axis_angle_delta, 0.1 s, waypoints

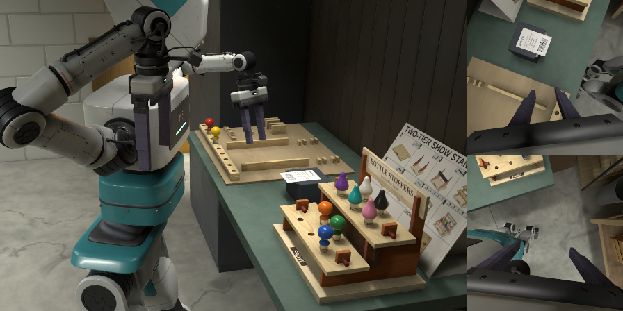R 179 -320 372, 0 0 -100, 0 -100 0, 128. L 304 385 157, 20 -16 -97, -60 -80 1, 50. Base. Camera 504 -1325 786, -15 92 -37, 99 17 2

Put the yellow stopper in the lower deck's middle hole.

right position: 0.1 0.0 -0.1; rotation: -0.83 -0.56 0.03 0.1
left position: -4.5 6.4 -0.4; rotation: 0.23 -0.05 -0.97 2.8
base: 0.0 0.0 0.0
